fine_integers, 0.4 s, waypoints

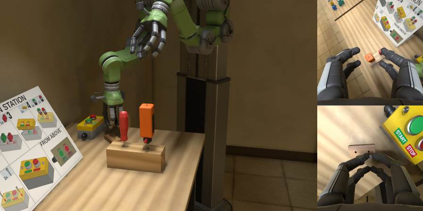R 512 47 61, 1 0 -100, -23 -97 0, 5, tips 18 -9 147, 18 13 147, -18 7 146, -18 -7 146. L 558 290 391, 62 16 -77, -1 -98 -21, 48, tips 19 32 147, 18 -32 147, -18 -32 146, -18 32 147. Base. Camera 1309 1132 579, -66 -68 -31, -72 70 0
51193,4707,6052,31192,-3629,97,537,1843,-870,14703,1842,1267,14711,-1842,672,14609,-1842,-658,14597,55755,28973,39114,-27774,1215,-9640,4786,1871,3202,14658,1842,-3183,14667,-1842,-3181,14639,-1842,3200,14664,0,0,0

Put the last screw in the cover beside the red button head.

49979,-2216,9407,31439,-967,55,0,1843,-543,14526,1842,740,14491,-1842,415,14573,-1842,-389,14477,55717,28917,39135,-27765,1248,-9673,4775,1873,3164,14639,1842,-3209,14642,-1842,-3190,14632,-1842,3199,14645,0,-4,3
